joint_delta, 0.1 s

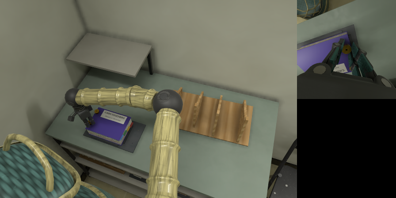R joints 92 -12 76 87 -88 -76 -47, 540 389 108, 1 1 -100, 56 83 1, 23. Torso joints 719. Base. Camera 91 -293 1213, 51 31 -80, 39 -92 -11

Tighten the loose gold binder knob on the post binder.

R501498498499500500755495
